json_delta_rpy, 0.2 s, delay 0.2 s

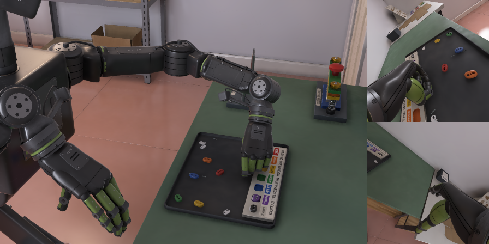R 384 -274 211, 0 0 -100, 100 0 0, 96, tips 15 -12 123, 21 106 124, 4 106 125, -13 107 122, -28 104 102. L 551 198 1, -7 -4 -100, -16 99 -3, 0, tips 19 -40 106, 19 -53 108, 6 -45 63, -10 -43 56, -22 -42 51. Base. Camera 745 -843 789, -28 81 -52, 94 33 0

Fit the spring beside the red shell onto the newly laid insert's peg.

{"left": {"position": {"x": -1.2, "y": 0.1, "z": 0.8}}}
